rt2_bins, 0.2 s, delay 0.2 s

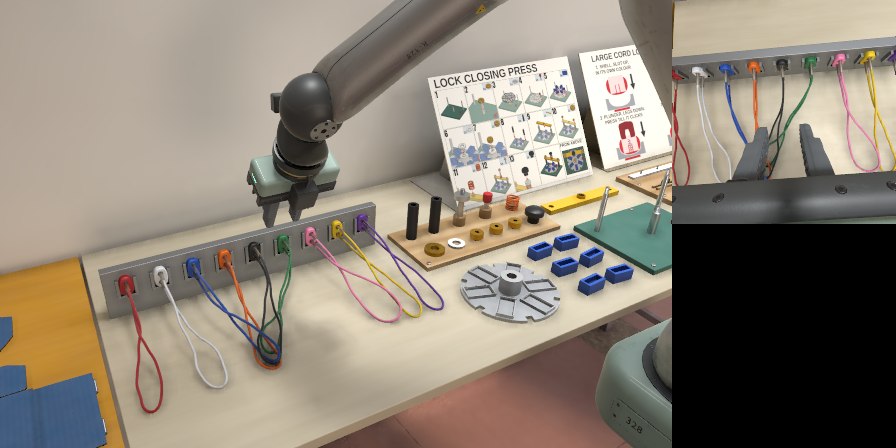R 393 -460 205, 1 -50 -87, -100 -1 0, 31. Camera 663 232 606, -40 -77 -49, -89 46 0

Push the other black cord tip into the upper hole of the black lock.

1 128 128 128 128 128 128 184
